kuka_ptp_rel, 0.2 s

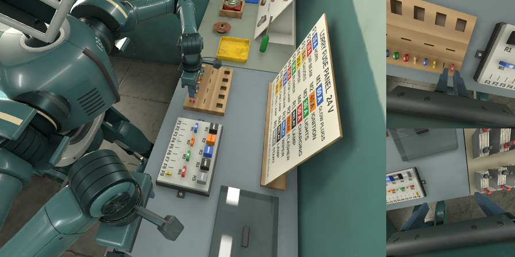R joints 107 73 -77 119 -71 112 -129, 342 -318 251, 0 0 -100, 0 -100 0, 110. L joints 74 58 -78 132 -97 94 -108, 332 200 72, 0 -1 -100, -2 -100 1, 14. Torso joints 368. Base. Camera 473 -401 726, -13 55 -82, 98 21 -2

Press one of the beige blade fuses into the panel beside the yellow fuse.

L: PTP_REL {A1 -1.36, A2 9.16, A3 1.06, A4 -0.46, A5 0.50, A6 -2.17, A7 -9.35}
